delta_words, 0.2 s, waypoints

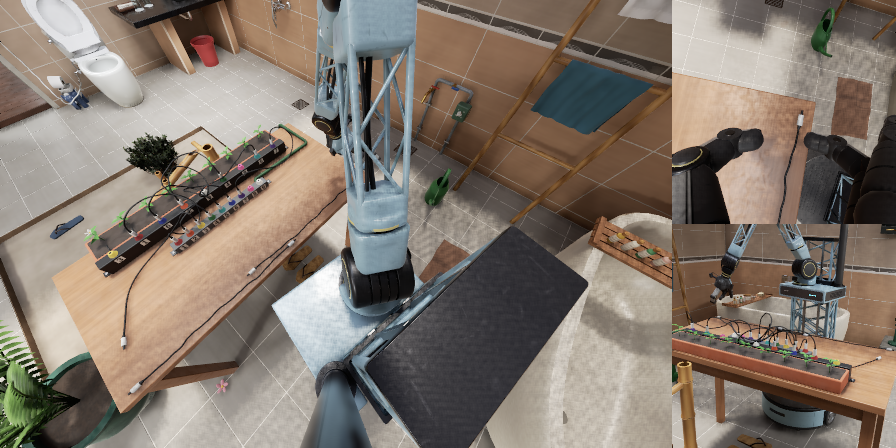R 55 699 731, 30 91 29, 83 -9 -55, 49, tips 0 -37 158, 30 125 157, 0 35 160, -30 125 157. Base. Camera 830, 0 87 49, 100 0 0

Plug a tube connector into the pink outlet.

R right 26 down 27 near 5 tipnear 2 cw 2 tipleft 2 close 1t500500500i500499501m500500500r500500500 B500500500
